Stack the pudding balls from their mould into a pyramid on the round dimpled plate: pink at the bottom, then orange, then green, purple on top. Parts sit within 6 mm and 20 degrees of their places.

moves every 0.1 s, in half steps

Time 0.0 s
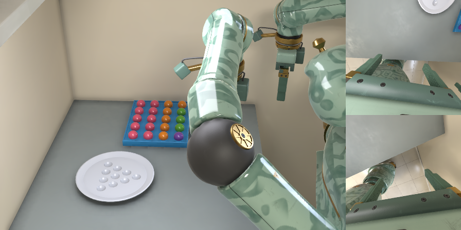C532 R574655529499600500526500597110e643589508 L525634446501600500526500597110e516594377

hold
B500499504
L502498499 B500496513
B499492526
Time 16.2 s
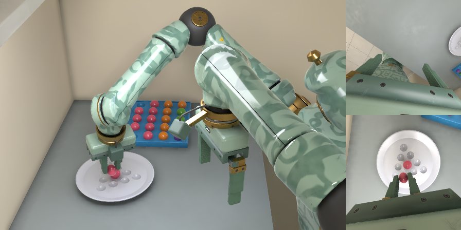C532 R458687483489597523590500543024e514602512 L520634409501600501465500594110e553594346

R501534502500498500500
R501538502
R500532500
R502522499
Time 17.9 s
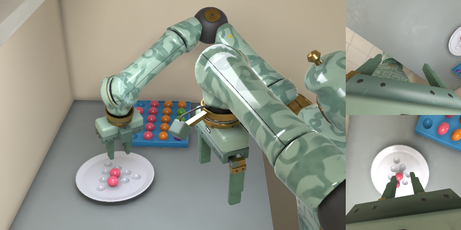C532 R463684498490598516587501550036e525608529 L520635409501600501465500594110e553594346

R538506602493492493500e569566579
R537508600493490493500e567558563
R536508599493490493500
R539508599493490493500
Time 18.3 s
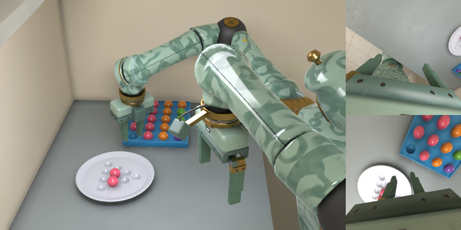C532 R471686520493599508583501556036e540620543 L520634409501600501465500594110e553594346

R540508601495490493500
R538512602495490493500
R536514594493492493500
R528512573493492493500
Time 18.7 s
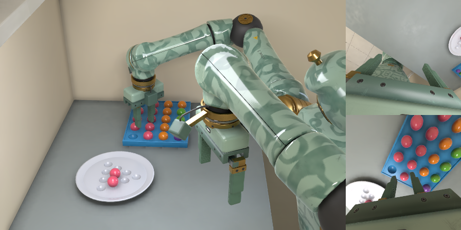C532 R478688540497600502578501562036e550619546 L520634409501600501465500594110e553594346

R520508547495492493500
R510504522
R505500507
R501498502
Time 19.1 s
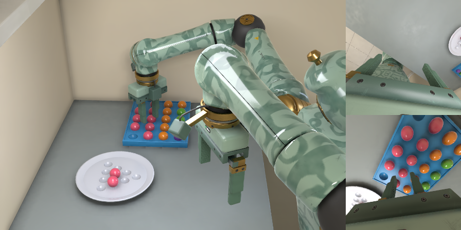C532 R481690547500600500576500565036e552619546 L520634409501600501465500594110e553594346

hold
R500502500
R499514498
R501528497
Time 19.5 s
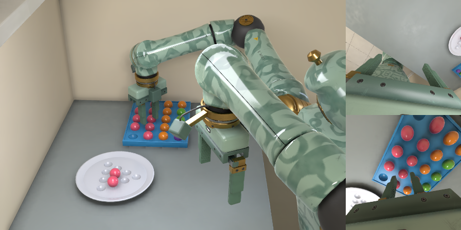C532 R480692547500600500576500565036e551620546 L520634409501600501465500594110e553594346

R501532497
R502528499500500500497
R502518499500500500496
R500510500
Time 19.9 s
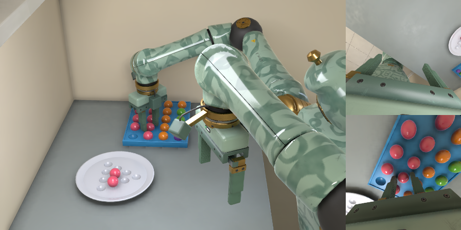C532 R480697547500600500576500565036e550622547 L520634409501600501465500594110e553594346

R500504500
hold
R502498499500500500497
hold
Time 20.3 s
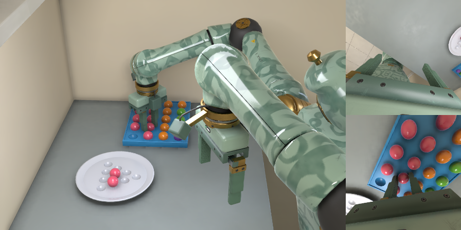C532 R480698547500600500576500565029e550622547 L520634409501600501465500594110e553594346

R500498500500502500497
hold
hold
hold
R503482501501498502497e508500502
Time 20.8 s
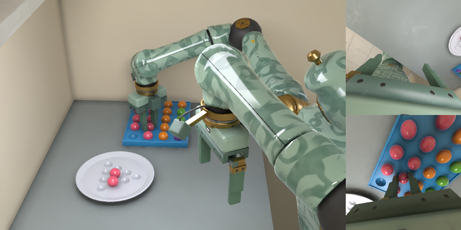C532 R480698547500600500577500564027e550622547 L520634409501600501465500594110e553594346

R501464497501496502496
R491446480500488500500
R482440459500476500500
R468456435500470500500
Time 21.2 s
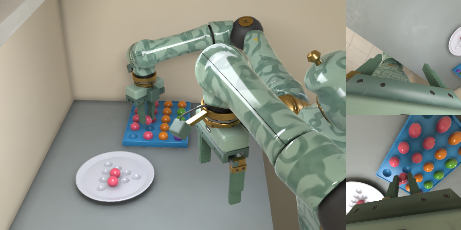C532 R478687542500600501570500572024e550621546 L520634409501600501465500594110e553594346

R458478417500468500500
R456494411499470498500
R458496415500472500500e439580496
R466496433498478501500e448582495
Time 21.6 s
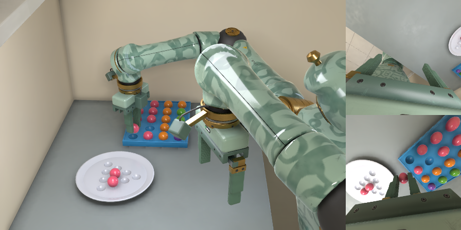C532 R469685523501600501552499586024e538632545 L520635409501600501465500594110e553594346

R477496460498486501500e466540492
R485498471498490501500e480486489
R487498470499490503500
R486496469501490502500
